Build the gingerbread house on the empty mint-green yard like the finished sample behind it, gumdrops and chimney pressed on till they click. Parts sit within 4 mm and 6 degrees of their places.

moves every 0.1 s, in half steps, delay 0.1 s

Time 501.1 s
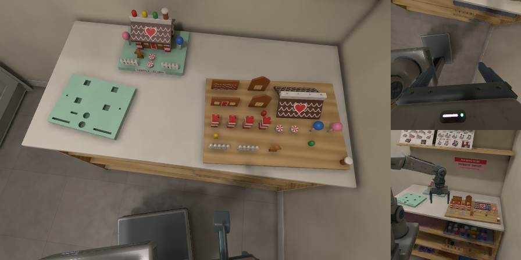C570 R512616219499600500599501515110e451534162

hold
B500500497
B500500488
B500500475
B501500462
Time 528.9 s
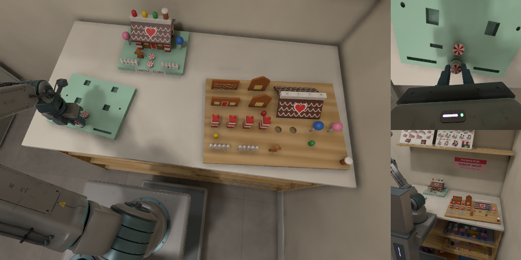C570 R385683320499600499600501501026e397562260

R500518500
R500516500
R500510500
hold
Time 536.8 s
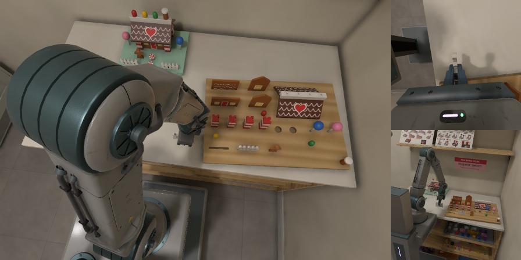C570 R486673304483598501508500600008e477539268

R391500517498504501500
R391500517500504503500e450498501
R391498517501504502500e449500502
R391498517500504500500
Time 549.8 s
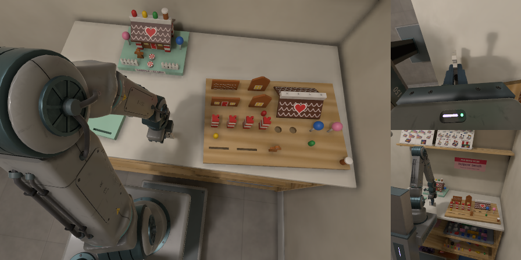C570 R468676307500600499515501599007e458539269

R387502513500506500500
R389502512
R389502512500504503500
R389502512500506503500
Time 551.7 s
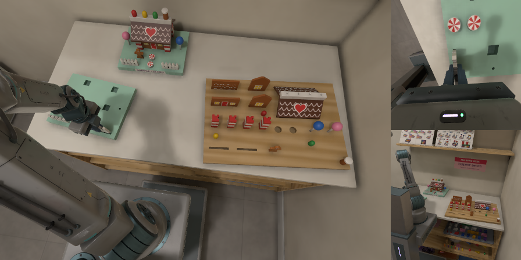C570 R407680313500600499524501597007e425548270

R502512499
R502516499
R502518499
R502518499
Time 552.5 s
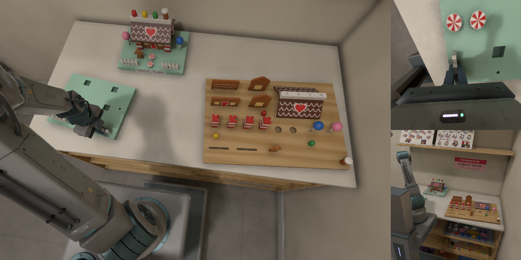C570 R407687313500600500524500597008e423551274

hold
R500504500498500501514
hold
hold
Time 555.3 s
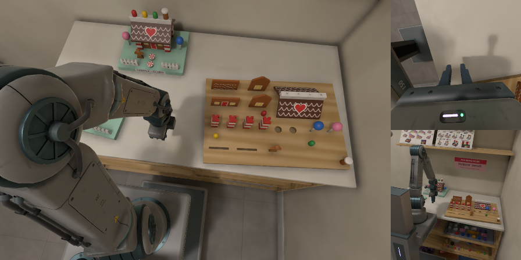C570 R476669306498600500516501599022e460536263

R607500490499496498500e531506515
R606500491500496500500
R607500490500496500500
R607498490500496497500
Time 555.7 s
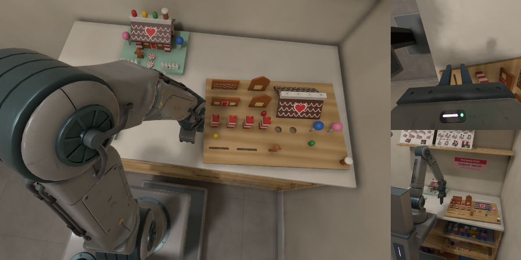C570 R498669304498600500513500599022e468537265

R607498490500496497500
R607498490500496500500
R607500490500496500500
R607500490e548522522
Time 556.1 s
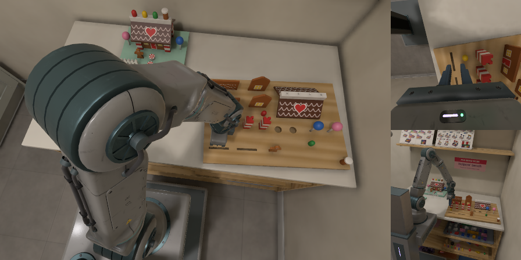C570 R521668302499600500510500600022e479540268

R606500491499496498500
R606500491
R607500490502496499500
R606500488502496499500
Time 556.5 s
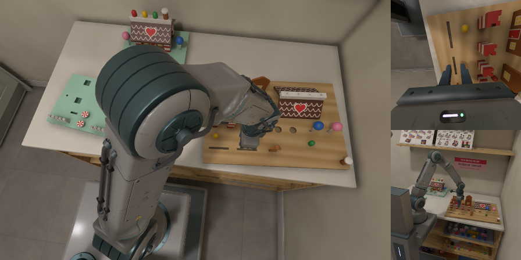C570 R544668300499600499507501600022e490545273

R604500489500496500500
R600502490500496500500e556536513
R593504491e555534505
R574506494500498497500e553528494
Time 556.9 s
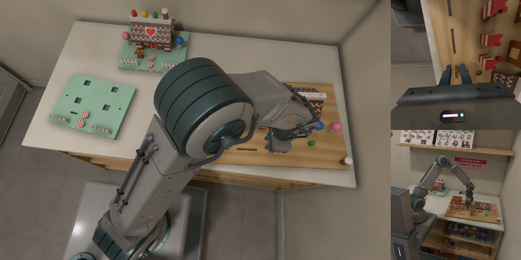C570 R566668298499600500504500600022e503552275

R554510493500498497500
R529512496
R508512501e516508494
R498508501500500500500e511502491
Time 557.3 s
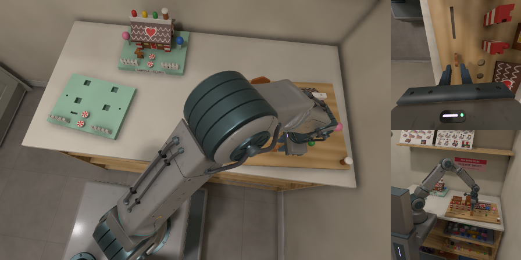C570 R576670297500600500503500600022e512557274

R499504498e508500491
hold
hold
hold
R500512500
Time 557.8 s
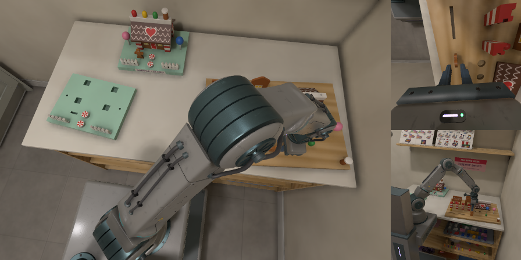C570 R576671297500600500503500600022e514557272

R500526500
R500536500
R499538498
R499534498e520514496
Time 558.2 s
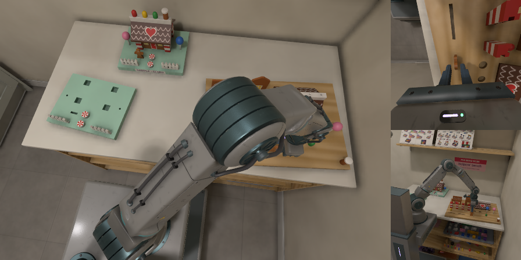C570 R576676297500600500503500600022e516559273

R498526501e519512491
R501514502
R500506500
R498502501
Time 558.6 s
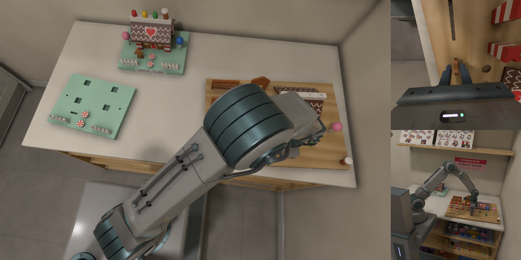C570 R576682297500600500503500600022e519562273

hold
R500500500500500500478
hold
hold
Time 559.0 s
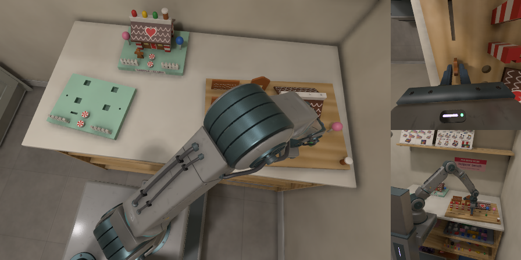C570 R576682297500600500503500600007e519562273

hold
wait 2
R500492500
R500482500
R500470500
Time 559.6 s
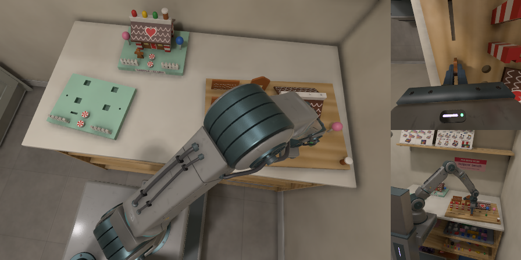C570 R576681297500600500503500600007e519562272

R496460501
R473456505
R445460510
R420470514500502500500
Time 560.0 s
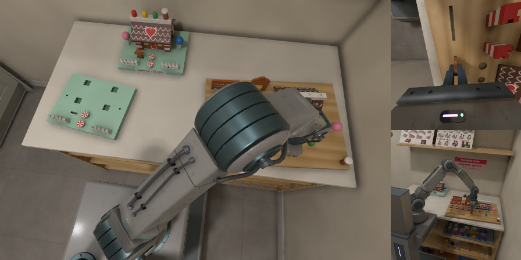C570 R574674297500600500503500600007e515557271

R404482517
R395490519500504503500
R392494519500504503500
R394496518500504500500e439472503
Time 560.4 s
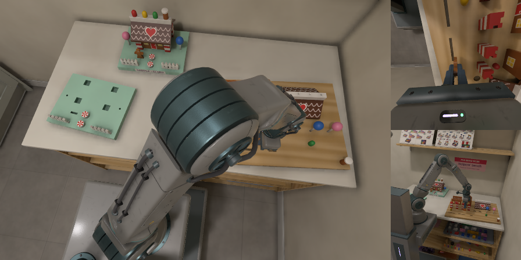C570 R554669301500600500505500600007e502548269

R395498519
R395500519500504500500
R395500519
R395500519498504501500
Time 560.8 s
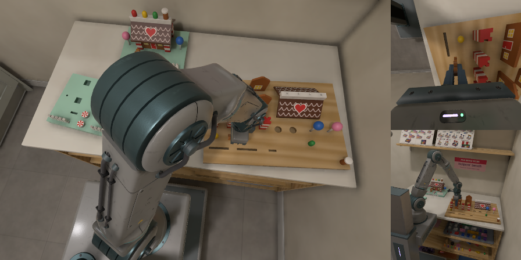C570 R532669305500600500507500600007e490543269

R394500520
R395500519500502500500
R394498518501504502500
R394498518
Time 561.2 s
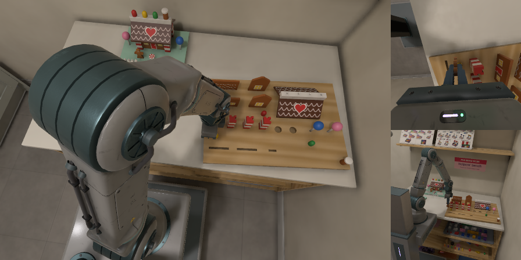C570 R509669309500600499510501600007e479539268

R395500519500502500500
R395500519500504500500
R394500520
R395500519
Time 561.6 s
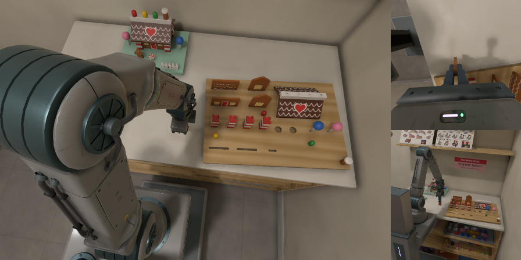C570 R486669313500600500512500599007e469538267

R394500518498504501500
R394500518e451504505
R395500519501504502500e450506506
R394500520
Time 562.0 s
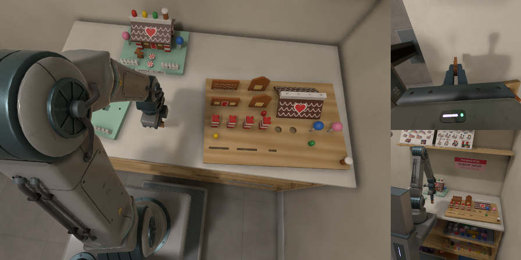C570 R464669316500600499515501599007e459538268

R395498519500504500500
R395500519
R394500518500502500500
R394500518501502502500
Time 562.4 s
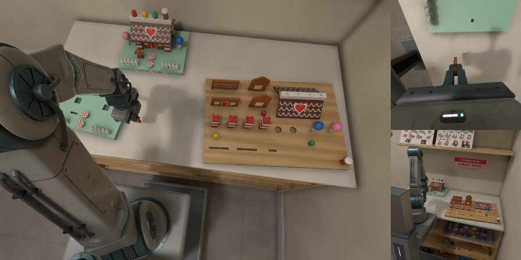C570 R441669321500600499517501599007e449540270

R395500519501504502500
R395500519
R395500519500504500500
R394500518
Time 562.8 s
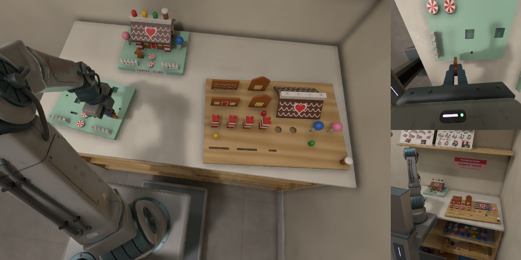C570 R419669325500600500519500598007e439543273

R395500519
R395502519500504503500
R397506518e442534513
R401510517500504500500
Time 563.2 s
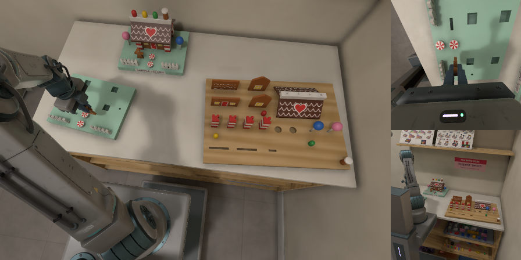C570 R396669329500600499522500598007e428549276

R408512516
R431518512
R454524508501502502500
R478522505
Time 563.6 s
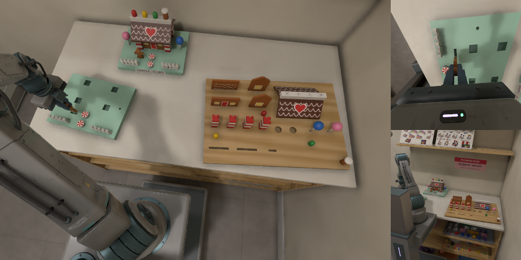C570 R377672332501600499524501597007e416557279

R494514502
R500508500
R502504499
hold
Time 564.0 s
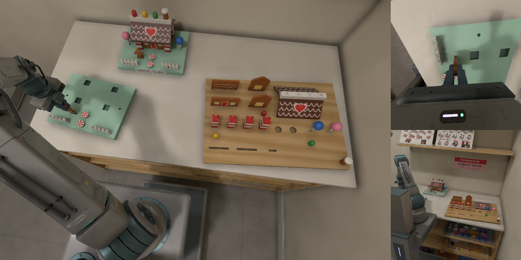C570 R374675333500600500525500597007e414560280

hold
hold
hold
R502504499
R503510500
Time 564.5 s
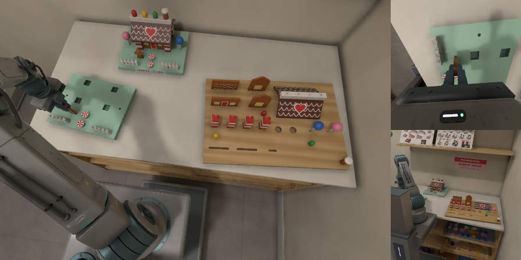C570 R374675333500600500524500597007e414560280

R503514500499498498500
R500514500
R500516500500500500500
R502520499
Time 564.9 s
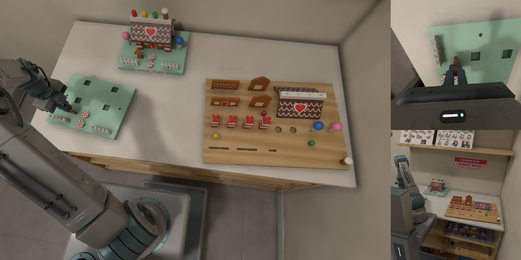C570 R374678333501600500524500597007e413561281

R502520499
R502512499
R502506499
hold
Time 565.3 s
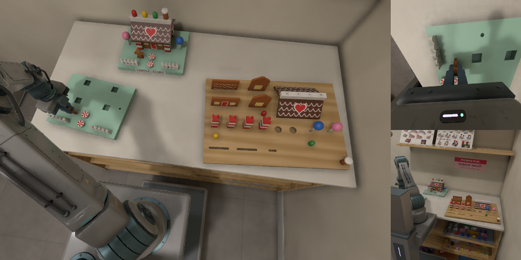C570 R374681333500600500524500597007e412563282

hold
R502502499500500500515
hold
R500500500
hold
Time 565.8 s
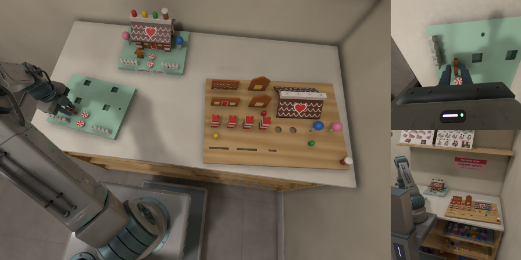C570 R375682333500600500524500597022e412563282

hold
hold
R500490500
R500480500
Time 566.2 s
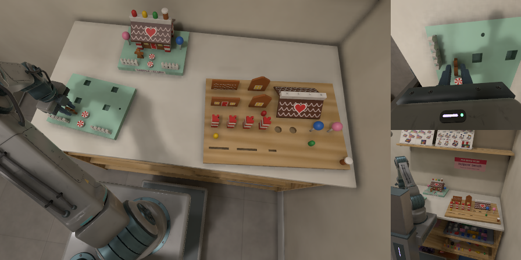C570 R374682333500600500524500597022e412563282

R500466500
R504456499
R523446499
R548444498500498500500
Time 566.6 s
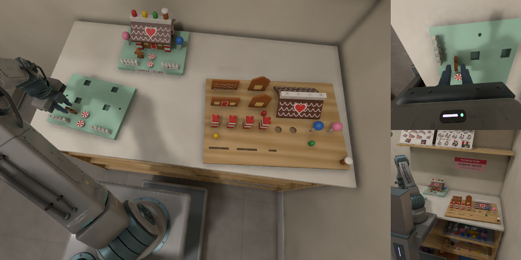C570 R375675333500600500524500597022e415560280

R577454497
R598468495499496498500
R611482494499496498500
R614490494500496500500e554468486
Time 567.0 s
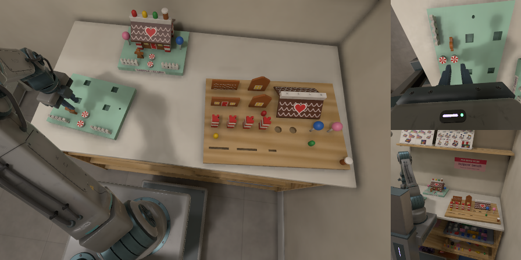C570 R390666332501600500522500598022e425550276

R613496493500496500500e549474487
R611498494500496500500
R611500494499496498500
R613500493499496498516
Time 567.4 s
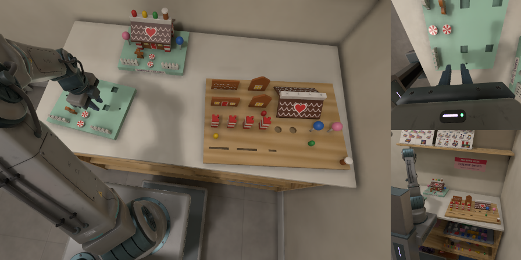C570 R414664330500600500519500598022e437544273

R611500494500496500500
R613500493500496500500
R614500494
R611500494500496500500
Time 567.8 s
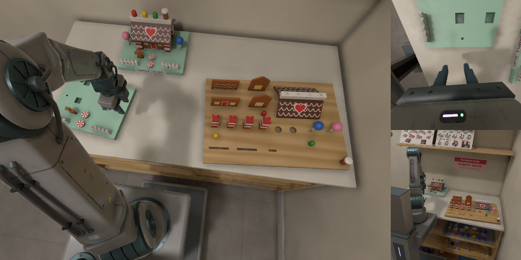C570 R437664329500600500516500599038e448541272

R611500494500496500500
R613500493499496498500e536498498
R614500494500496497500e535500501
R611500494502496499500e539500503
